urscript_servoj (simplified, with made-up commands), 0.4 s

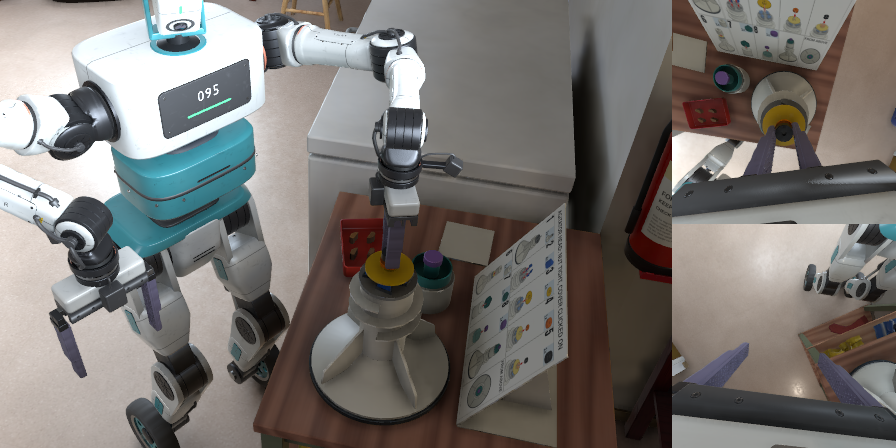R joints -16 121 9 122 112 -67 34, 357 -362 978, 0 0 -100, 0 100 0, 128. L joints 103 11 -92 61 -79 96 101, 558 68 1041, 0 0 -100, 78 -63 0, 30. Torso joints 370. Base. Camera 1111 -635 1881, -53 54 -66, 70 71 2
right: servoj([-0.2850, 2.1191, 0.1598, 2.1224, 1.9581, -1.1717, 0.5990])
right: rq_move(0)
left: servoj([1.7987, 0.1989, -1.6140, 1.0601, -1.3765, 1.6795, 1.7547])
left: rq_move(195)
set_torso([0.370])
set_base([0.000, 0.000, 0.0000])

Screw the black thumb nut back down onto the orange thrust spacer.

right: servoj([-0.2842, 2.1190, 0.1595, 2.1232, 1.9579, -1.1718, 0.5997])
left: servoj([1.7765, 0.2014, -1.5716, 1.0638, -1.4118, 1.7020, 0.8765])
left: rq_move(255)
set_base([0.000, 0.000, -0.0002])
